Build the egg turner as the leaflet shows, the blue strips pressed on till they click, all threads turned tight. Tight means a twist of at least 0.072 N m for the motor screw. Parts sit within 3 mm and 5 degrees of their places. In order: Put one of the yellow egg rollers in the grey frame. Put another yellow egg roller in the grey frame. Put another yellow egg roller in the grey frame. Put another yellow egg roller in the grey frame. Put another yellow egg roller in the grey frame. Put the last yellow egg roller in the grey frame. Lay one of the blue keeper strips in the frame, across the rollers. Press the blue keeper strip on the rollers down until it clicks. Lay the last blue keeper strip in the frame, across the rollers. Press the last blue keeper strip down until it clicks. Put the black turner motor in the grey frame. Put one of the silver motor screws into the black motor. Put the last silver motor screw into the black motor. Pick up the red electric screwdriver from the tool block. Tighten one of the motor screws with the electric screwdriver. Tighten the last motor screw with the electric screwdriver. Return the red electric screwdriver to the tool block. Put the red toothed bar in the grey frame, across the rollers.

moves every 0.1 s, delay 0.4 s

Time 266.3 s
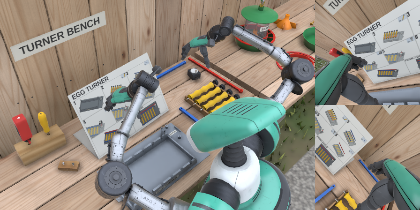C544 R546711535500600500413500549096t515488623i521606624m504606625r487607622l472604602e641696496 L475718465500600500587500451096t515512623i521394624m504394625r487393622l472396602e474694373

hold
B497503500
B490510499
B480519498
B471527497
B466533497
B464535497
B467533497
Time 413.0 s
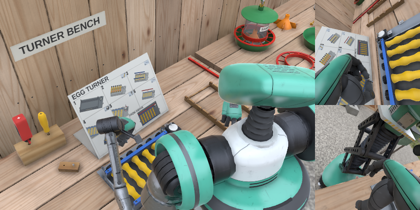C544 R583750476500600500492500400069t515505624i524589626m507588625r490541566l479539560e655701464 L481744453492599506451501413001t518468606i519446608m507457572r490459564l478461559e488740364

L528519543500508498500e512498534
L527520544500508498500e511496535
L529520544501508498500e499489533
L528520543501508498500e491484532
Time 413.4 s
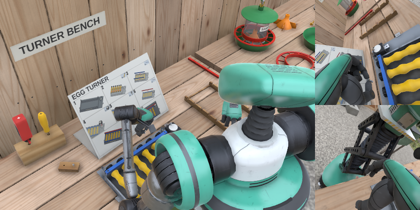C544 R583750476500600500492500400069t515505624i524589626m507588625r490541566l479539560e655701464 L495749467494600505441501419001t518468606i519446608m507457572r490459564l478461559e489740375

L525522540501507498500e492482532
L518529530501505499500e497487523
L511532519501503499500e499493513
L505522509e499497505
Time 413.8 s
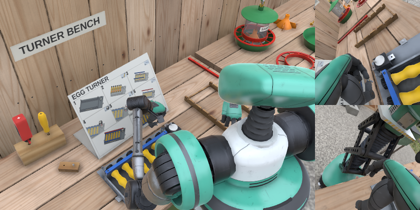C544 R583750476500600500492500400069t515505624i524589626m507588625r490541566l479539560e655701464 L508757486497600504432501427001t518468606i519446608m507457572r490459564l478461559e491738390

hold
hold
hold
L501502500
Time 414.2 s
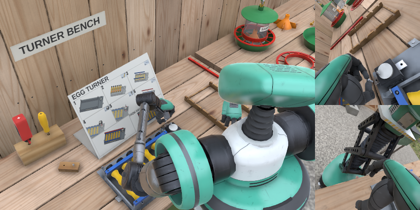C544 R583750476500600500492500400069t515505624i524589626m507588625r490541566l479539560e655701464 L517769499499600504426502433001t518468606i519446608m507457572r490459564l478461559e489732401

L502504500
L502505500
L500505500
L500503500
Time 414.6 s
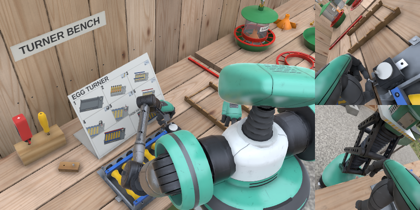C544 R583750476500600500492500400069t515505624i524589626m507588625r490541566l479539560e655701464 L517771500499600505426503433001t518468606i519446608m507457572r490459564l478461559e489732401

hold
L500500500
hold
hold
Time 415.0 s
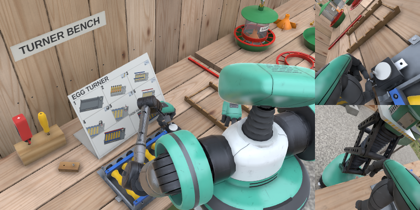C544 R583750476500600500492500400069t515505624i524589626m507588625r490541566l479539560e655701464 L518773500499600505426503433001t518468606i519446608m507457572r490459564l478461559e490732400

L500500500
L500500501e495497502
L501501501e493496502
L500501501e494496502
L500501501
L500501501
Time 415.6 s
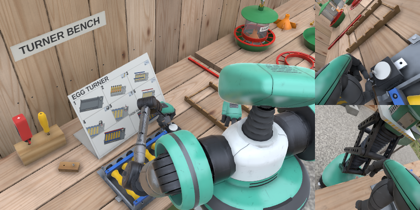C544 R583750476500600500492500400069t515505624i524589626m507588625r490541566l479539560e655701464 L518773500499600505426503433001t518468606i519446608m507457572r490459564l478461559e489731401

hold
hold
hold
L500500499506500502500
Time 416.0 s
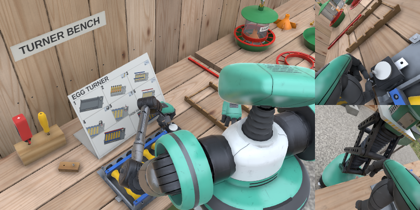C544 R583750476500600500492500400069t515505624i524589626m507588625r490541566l479539560e655701464 L518774500499600505426503433001t518468606i519446608m507457572r490459564l478461559e488730401

L500500498513500503500
L501500496517501504500
L501499496518500505500
L501500497512500503500
L500501499505500501500
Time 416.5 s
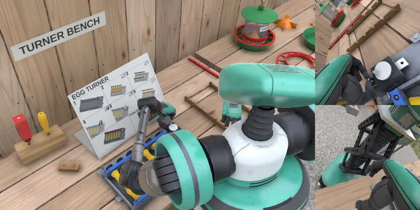C544 R583750476500600500492500400069t515505624i524589626m507588625r490541566l479539560e655701464 L518774501497599511426505433001t518468606i519446608m507457572r490459564l478461559e487732397

hold
L500502501
L500502500
L500502499
